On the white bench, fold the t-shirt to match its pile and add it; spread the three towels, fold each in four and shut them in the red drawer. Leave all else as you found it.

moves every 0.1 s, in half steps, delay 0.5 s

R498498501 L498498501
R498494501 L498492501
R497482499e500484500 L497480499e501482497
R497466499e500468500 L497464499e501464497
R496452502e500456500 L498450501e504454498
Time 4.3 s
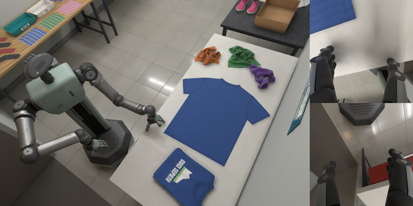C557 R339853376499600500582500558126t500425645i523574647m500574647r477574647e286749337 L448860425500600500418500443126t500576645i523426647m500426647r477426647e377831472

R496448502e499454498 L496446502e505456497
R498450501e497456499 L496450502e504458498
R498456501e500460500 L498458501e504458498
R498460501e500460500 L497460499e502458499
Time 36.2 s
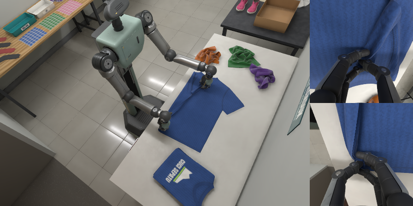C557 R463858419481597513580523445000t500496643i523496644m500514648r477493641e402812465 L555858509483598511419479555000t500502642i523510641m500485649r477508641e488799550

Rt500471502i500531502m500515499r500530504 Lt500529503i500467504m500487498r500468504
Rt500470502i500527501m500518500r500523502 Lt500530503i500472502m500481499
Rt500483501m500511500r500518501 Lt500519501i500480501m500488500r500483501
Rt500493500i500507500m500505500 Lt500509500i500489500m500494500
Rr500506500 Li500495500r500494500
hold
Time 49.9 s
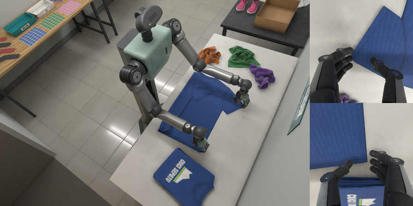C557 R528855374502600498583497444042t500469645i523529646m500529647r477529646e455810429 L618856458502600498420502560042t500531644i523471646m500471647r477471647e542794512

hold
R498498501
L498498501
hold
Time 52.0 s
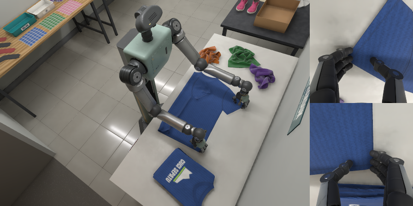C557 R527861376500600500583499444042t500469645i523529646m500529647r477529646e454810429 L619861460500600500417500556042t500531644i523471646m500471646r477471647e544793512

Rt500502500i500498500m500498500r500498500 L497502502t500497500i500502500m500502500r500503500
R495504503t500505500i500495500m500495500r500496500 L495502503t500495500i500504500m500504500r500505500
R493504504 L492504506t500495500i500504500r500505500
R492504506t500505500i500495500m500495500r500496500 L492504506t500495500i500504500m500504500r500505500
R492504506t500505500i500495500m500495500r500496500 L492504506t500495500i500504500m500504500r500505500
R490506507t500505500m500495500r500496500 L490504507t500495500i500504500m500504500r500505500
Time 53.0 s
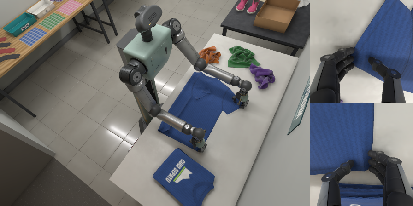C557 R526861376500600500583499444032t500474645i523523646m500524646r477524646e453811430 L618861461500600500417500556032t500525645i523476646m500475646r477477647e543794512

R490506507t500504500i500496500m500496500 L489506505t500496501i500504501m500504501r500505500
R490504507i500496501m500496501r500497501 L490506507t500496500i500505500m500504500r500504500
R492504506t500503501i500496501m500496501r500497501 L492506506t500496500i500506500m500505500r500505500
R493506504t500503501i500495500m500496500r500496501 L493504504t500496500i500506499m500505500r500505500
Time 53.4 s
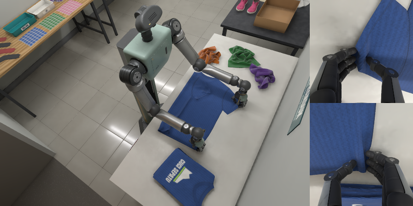C557 R524861377500600500583499444020t500481644i523518646m500518646r477520646e452811431 L616861462500600500417500556021t500519644i523481646m500480646r477483646e541795513

Rt500503501i500494500m500494500r500495500 Lt500496501i500506500r500505500
Rt500504500i500494500m500494500r500495500 Li500506500m500504501r500505500
R497506502t500505500i500494500r500495500 L497506499t500496500i500505500m500504500r500505500
Rt500505500i500494500m500494500r500495500 L497506499t500495500i500506500m500505500r500505500
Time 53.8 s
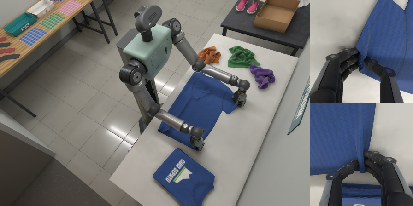C557 R523861378501600499583499444011t500485644i523513647m500514647r477516647e450812432 L615861463500600500417500556011t500514644i523486647m500485646r477488647e540797514

Rt500505500i500494499m500494499r500495500 Lt500495500i500506500m500505500r500506500
R498506501t500501499i500494499m500493499r500495500 L497504502t500501500i500506500m500505500r500506500
Rt500500499m500498499r500495500 Lt500498499i500504499m500502499r500502499
Rr500495500 Lt500488495i500506497m500507497r500506497
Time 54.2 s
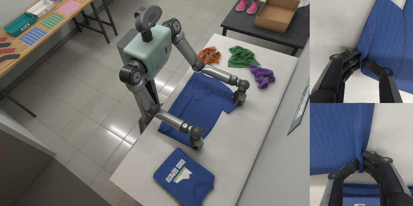C557 R523861378501600499583499444005t500487645i523508647m500510647r477511647e450812432 L615861463500600500417500556004t500511645i523492647m500489647r477493647e540797514

R497504502r500495500 Lt500479490i500510495m500511495r500509495
Rt500502499m500498499r500499499 Lt500475486i500512494m500514494r500511494
Rt500511495i500495497m500493497r500496497 Lm500515494
Rt500520490i500490495m500488495r500492495
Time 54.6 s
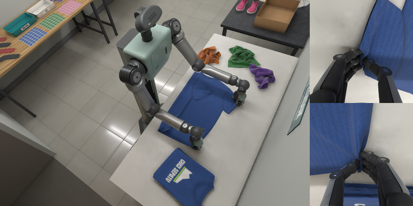C557 R523861378500600500583499444002t500487645i523502647m500507647r477505647e450812432 L615861463500600500417500556002t500510645i523497647m500491647r477499647e540797514

Rt500523488i500488494m500486494r500490495 Li500503498r500502499
hold
Ri500494497 Li500501499
hold
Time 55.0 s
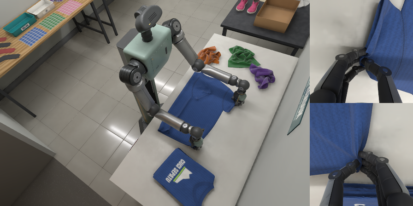C557 R523861378500600500583499444002t500488645i523501646m500507647r477503646e450812432 L615861463500600500417500556000t500507644i523506643m500489647r477508641e540797514

Ri500496498 L498502501
R497498499t500521488 L497494502
R496494501 L495484503499500498500
R497492502 L491476504498500497500
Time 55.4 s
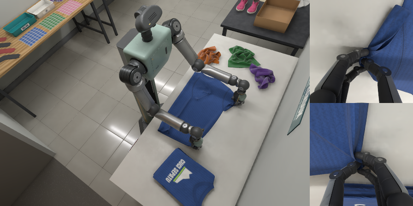C557 R523861378500600500583499444000t500491644i523494643m500508647r477493641e450812432 L615861463500600500417500556000t500506644i523508641m500489647r477509641e540797514

R495490503499500498500i500496498m500483493 L489474505
R495488503t500519489 L488474508499500498500
R495488503499500498500 L487474509498500497500
R495488503499500498500m500481492 L486472507498500497500m500520492
R491490504499500498500i500496498 L482474510498500497500t500482489
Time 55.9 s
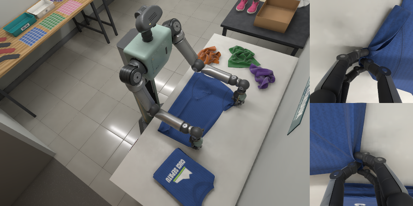C557 R523861378500600500583500444000t500492643i523493643m500510647r477493641e450812432 L614859463501600499417501556000t500504644i523508641m500487648r477509641e538799515

R489488505499500498500r500499500 L478472515
R489488505499500498500 L472472519498500497500
R490486507498500497500 L469470521498500497500
R488488508 L465474524498500497500
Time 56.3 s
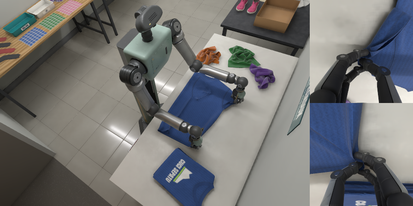C557 R522858379502600499583498444000t500495642i523493642m500511648r477493641e449812433 L611853465504600498417504556000t500502643i523508641m500485648r477509641e534801517

R486488507498500497500 L464474525498500497500
R484488508497500495500 L459476525498500497500
R483490511497500495500 L456478527497500495500
R483490511497500495500 L451478531497500495500
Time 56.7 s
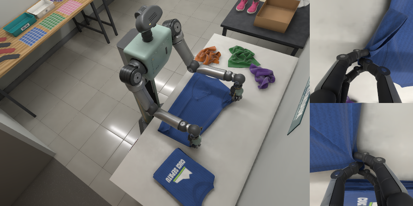C557 R520856380503600498583496444000t500495642i523492642m500512649r477492641e447813435 L606847468506600496417507556000t500502643i523508641m500485648r477510641e528805520

R482490510497500495500 L449480532497500495500
R481492511497500495500 L448482533497500495500
R480492513496500493500 L445486537497500495500
R480492513496500493500 L444488538497500495500
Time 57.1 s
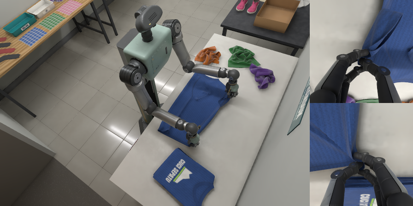C557 R517854382506600496582493444000t500495642i523491642m500512649r477492641e443814438 L598842474510599494418512556000t500502642i523508641m500485648r477510641e520810525

R478494515497500495500 L441490538497500495500
R480496513497500495500 L441492538497500495500
R479498512496500493500 L442496539495500496500
R477500513496500493500 L442500539495500496500
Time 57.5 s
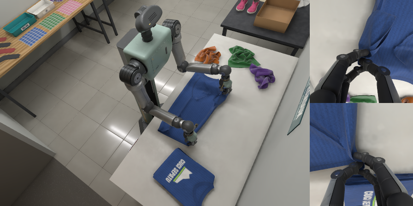C557 R514852384510599494582488444000t500496642i523491642m500512649r477492641e438815443 L588838480514599491418516555000t500502642i523508641m500485648r477510641e508814532

R480500513496500493500 L443502536498500497500
R480500513496500493500 L443504536498500497500
R481500511496500493500 L447506536497500495500
R481502511496500493500 L449506535497500495500
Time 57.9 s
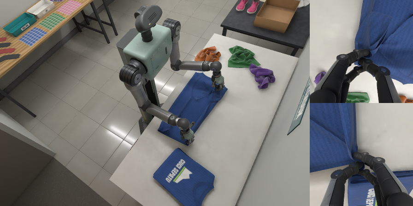C557 R510851387515598490581482445000t500496642i523491642m500512649r477492641e433816448 L575836489518598488419522555000t500502642i523508641m500485649r477510641e493816540

R482502512496500493500 L450510534498500497500
R483504511497500495500 L452514532498500497500
R484506508495500496500 L455516530498500497500e436472541
R484506508495500496500 L460518527498500497500e442470539
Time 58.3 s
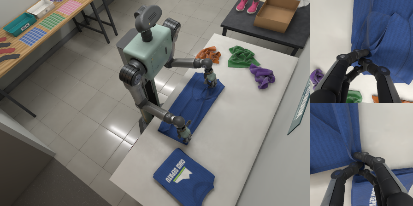C557 R506851389520597487580476445000t500496642i523491642m500512649r477492641e427815453 L563837497522597485420526554000t500502642i523508641m500485649r477510641e479814550

R487506509497500495500 L462520523498500497500e452472540
R487506509 L464520522e460472541
R488508508498500497500 L469522521499500498500e469474540
R490508507498500497500 L473522518e478476539
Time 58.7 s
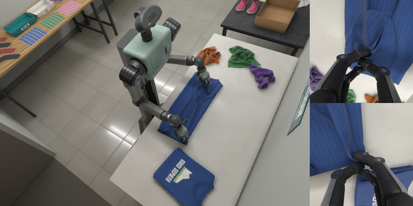C557 R503852391524596484579472446000t500496642i523491642m500512649r477492641e421815458 L553840503524596484421529554000t500502642i523508641m500485649r477510641e465809560

R492508506498500497500 L478522515e486480541
R493508504 L482524510497500499500
R495508503499500498500 L485524510
R497508502498500497500 L487522509
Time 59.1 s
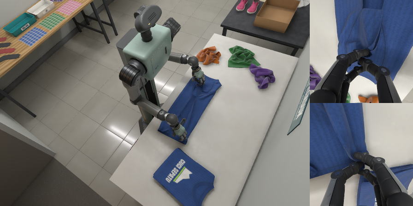C557 R500854393527595482578468447000t500496642i523491642m500512649r477492641e417814462 L545845509526595483422532553000t500502642i523508641m500485649r477510641e456802569

R496508501 L488522508499500498500
R495508503499500498500 L490522507e548486574
R497508502498500497500 L493522504e548490564
R499508503 L497520502e529494536
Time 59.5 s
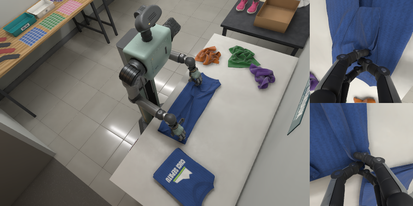C557 R499856394528594481578466447000t500496642i523491642m500512649r477492641e415813464 L542850511527595481422533553000t500501642i523508641m500485649r477510641e453798576

Rm500479491 L496512501500500500500e508496512
R496502498 Le501498504
Le498500501
Le500500500
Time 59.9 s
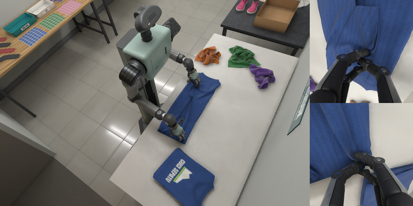C557 R498858394530593480577463448000t500496642i523491642m500512649r477492641e414812466 L540855513528594481422534553000t500501642i523508641m500485649r477510641e461796589

Le499500498
Le499500498
hold
hold
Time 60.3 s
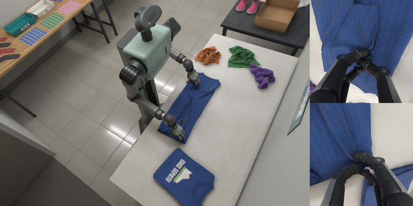C557 R498858394531593479577463448000t500496642i523491642m500512649r477492641e413812467 L539857513528594481422534553000t500501642i523508641m500485649r477510641e463795590

hold
hold
hold
R500498500501500502500t500516491 L500498500501500502500
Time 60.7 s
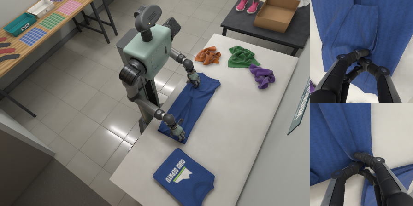C557 R498858394531593479577463448000t500496642i523491642m500512649r477492641e413812467 L539857513528594481422534553000t500501642i523508641m500485649r477510641e462795590

R502498499503500505500t500509494i500505501m500486493r500506502 L502498499502500503500t500491494i500494502m500515494r500493503
R502498496504500507500t500490501i500519504m500503497r500516504 L502498496503500505500t500511500i500484504m500499497r500480505
R502498496506500508500t500476503i500532505m500512498r500530505 L502498496504500507500t500526503i500464505m500487498r500467506
R503498498508498512500t500470504i500535504m500515499r500534504 L505496497510500510500t500532503m500485499r500465504
R504496499510498515500t500474503m500520500r500527502 L505496497512500514500t500527502i500478502m500484500
R504496499512500518500t500486501i500515501m500512500 L503496498511500517500t500515500i500487500m500491500r500486500
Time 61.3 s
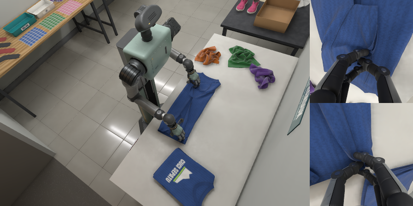C557 R498858394528594481578466447000t500496642i523493642m500512648r477494642e414812465 L540857513526595482421532553000t500502642i523505642m500485649r477507642e460796586

R505496497513500520500i500507500 L503498498511500517500m500496500
R503498498512500518500m500501500 L503496498511502517500t500502500i500496500
R504496499512500518500 L504496499511502517500
R503496501512500518500 L502498499511500517500
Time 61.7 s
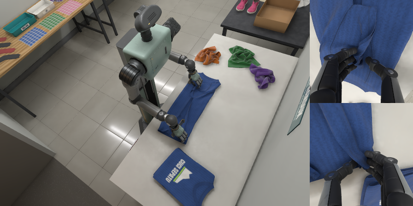C557 R498858394519597487581477446041t500470645i523527647m500529647r477528647e418814460 L540856512518598488419521555042t500530645i523473647m500470647r477472647e455801571

R503496501512500518500 L503498501513500515500
R503498501512500518500 L503498501512500514500
R500498500512500514500 L500498500508500512500
R495498503507500507500 L494498502506500508500
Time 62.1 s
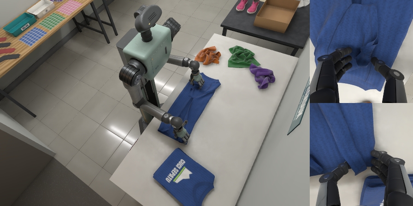C557 R499858393507600495583492444048t500466645i523531647m500532647r477532646e426815452 L541856511507600495418508556048t500534645i523468647m500468647r477469647e458806558

R490498507 L488498508
R485498510 L482498512
R480498513 L476500514e473490506
R475500517 L472500516
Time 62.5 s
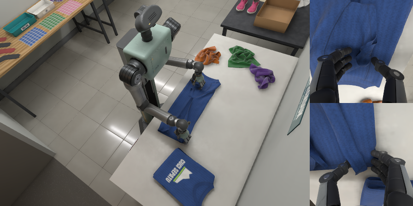C557 R499858393493600505583508444048t500466645i523532647m500532647r477532646e433815446 L541856511495600503418494556048t500534645i523468647m500468647r477469647e465810552

R473500518 L469500519
R470500520 L467500520
R470500520 L466500521
R469500521 L467498522
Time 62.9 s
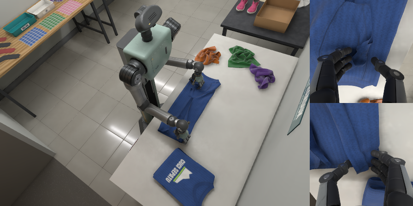C557 R496857395493600505583509444048t500466645i523532647m500532647r477532646e431816448 L537856514494600504418493556048t500534645i523468647m500468647r477469647e462809553

R469498521 L467500520
R470498520 L469500519
R472500519 L472500516
R475500517 L478500515
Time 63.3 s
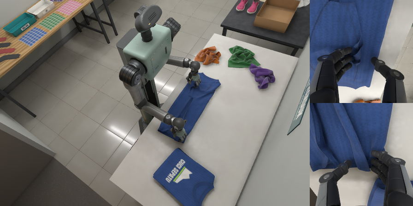C557 R490858400493600505583508444048t500466645i523532647m500532647r477532646e426815452 L530856518495600504418493556048t500534645i523468647m500468647r477469647e455805558

R480500513 L483500511
R483498511497500499500 L490498507497500499500
R487496509496500498500 L496496505
R487490506497500495500 L501492504499498498500
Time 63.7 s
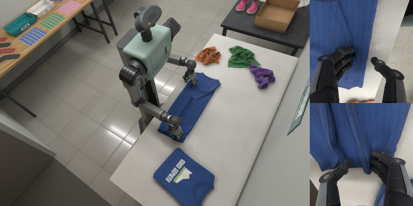C557 R484858403493600505583508444048t500466645i523532647m500532647r477532646e420815457 L524856521495600504418493556048t500534645i523468647m500468647r477469647e449800562

R490482507496500493500 L503488505499500496500
R490476507496500493500 L508484509498500497500
R490472507496500493500 L510480510498500497500e493496497
R492468506494500492500 L513474508498500497500e500498507
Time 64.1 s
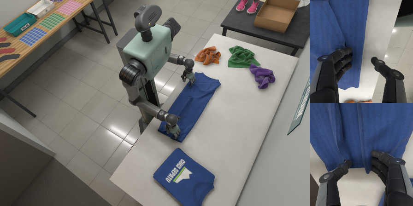C557 R481857406494600504583507444048t500466645i523532647m500532647r477532646e415814460 L522856523495600503418494556048t500534645i523468647m500468647r477469647e446798563

R493464504494500492500 L516472509498500497500e503502505
R495462503496500493500 L518472509498500497500e507506500
R497464502496500493500 L520474508498500497500e512508507
R498478501 L512484504e511506509
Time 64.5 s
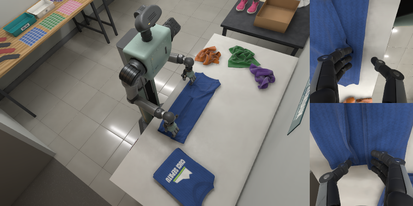C557 R479853407499600501583501444048t500466645i523532647m500532647r477532646e412812464 L524852524497600502417497556048t500534645i523468647m500468647r477469647e444797562

R499492503 L504494502
hold
hold
hold
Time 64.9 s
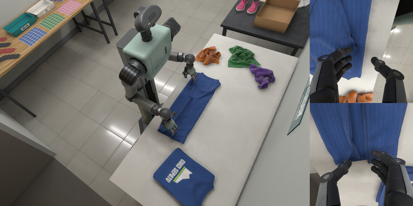C557 R478845407505600497583494444048t500466645i523532647m500532647r477532646e410811467 L527846526500600500417500556048t500534645i523468647m500468647r477469647e446798563

hold
R500500500 L500500500
hold
L500500500
R500500500
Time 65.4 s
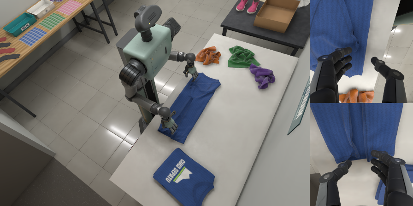C557 R478844408506600496583493444048t500466645i523532647m500532647r477532646e410811467 L528846526500600500417500556048t500534645i523468647m500468647r477469647e447798564

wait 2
B498497500
B491489500
B482477501
B474466501
B469458501
B465454501
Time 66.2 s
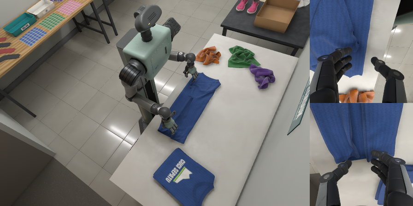C557 R478844407505600496583494444048t500466645i523532647m500532647r477532646e410811467 L528846526500600500417500556048t500534645i523468647m500468647r477469647e446799564

B465453502
B469459502
B474466501
B481476501
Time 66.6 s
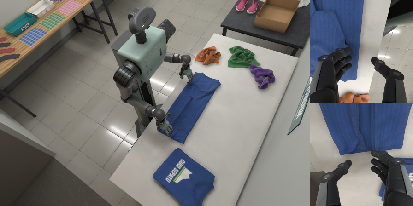C557 R462844402505600496583494445048t500466645i523532647m500532647r477532646e394811462 L512846521500600500417500556048t500534645i523468647m500468647r477469647e430798559

R507498503 B490487500
hold
hold
hold
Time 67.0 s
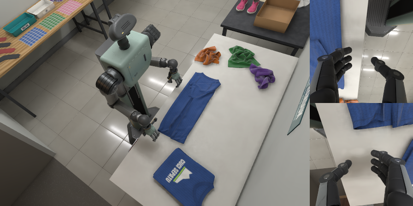C557 R438844394506600497583493445048t500466645i523532647m500532647r477532646e373811454 L488845513501600500417500556048t500534645i523468647m500468647r477469647e409799551

hold
hold
hold
hold
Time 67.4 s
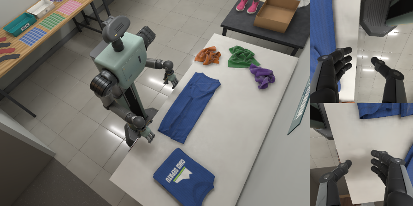C557 R438844394505600496583493445048t500466645i523532647m500532647r477532646e369811453 L487846513500600500417500556048t500534645i523468647m500468647r477469647e405799549

hold
hold
B500501495
B499503484
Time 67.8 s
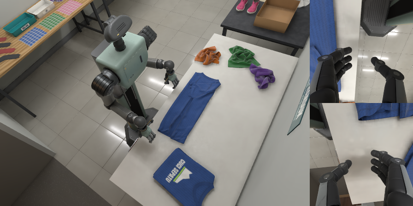C557 R437844394506600497583493445048t500466645i523532647m500532647r477532646e369811453 L486846512500600500417500556048t500534645i523468647m500468647r477469647e405799550

B497506468
B496510453
B496512442
B496514433
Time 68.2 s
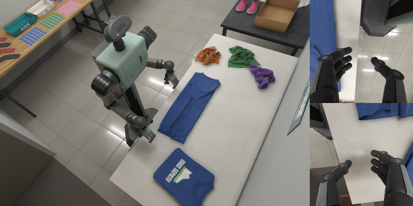C557 R437844394505600496583493445048t500466645i523532647m500532647r477532646e369811453 L487846512500600500417500556048t500534645i523468647m500468647r477469647e405799550

B496514430
B496513433
B496512438
B496511446
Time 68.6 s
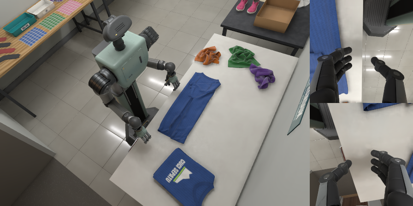C557 R422844394505600496573493432048t500466645i523532647m500532647r477532646e365811462 L490846504500600500427500568048t500534645i523468647m500468647r477469647e414799553

B497508460
B498505475
B499502489
hold
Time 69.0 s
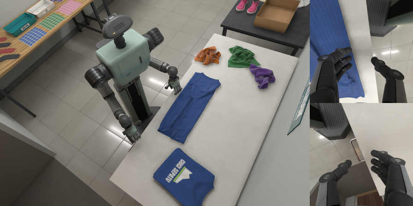C557 R405844399504600495559493419048t500466645i523532647m500532647r477532646e362811477 L493846493500600500442500581048t500534645i523468647m500468647r477469647e428799556

hold
hold
hold
hold
